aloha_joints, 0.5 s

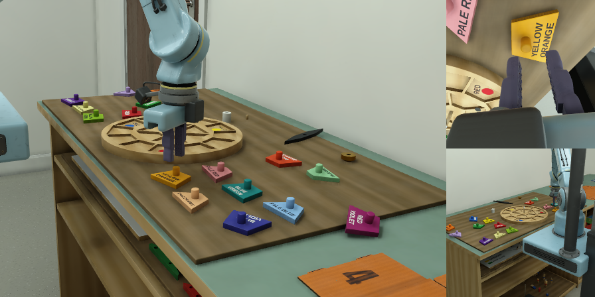R joints 39 42 -11 110 6 33 -11, 391 -356 824, 0 0 -100, -85 -53 0, 25. Torso joints 495. Base. Camera -7 -1178 1126, 49 82 -31, 86 -50 4
[0.686, 0.736, -0.184, 1.922, 0.101, 0.583, -0.184, 0.35, 0.495, 0.000, 0.000, 0.000]

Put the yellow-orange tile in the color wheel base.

[0.697, 0.793, -0.165, 1.918, 0.131, 0.520, -0.176, 0.29, 0.495, 0.000, 0.000, 0.000]
